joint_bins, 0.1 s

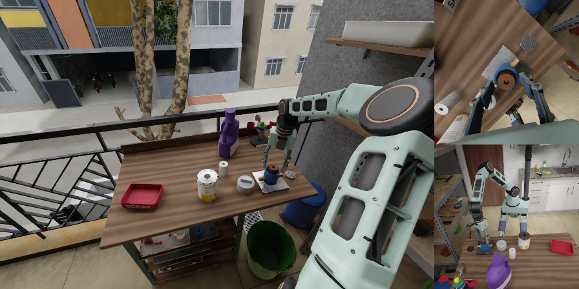R joints 48 41 46 89 -31 63 -150, 545 -159 109, 0 1 -100, -43 -90 -1, 68. Torso joints 233. Base. Camera 7 130 642, 80 -5 -60, -6 -100 0

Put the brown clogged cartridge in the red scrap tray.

128 128 128 129 128 127 128 126 128 128 128 128
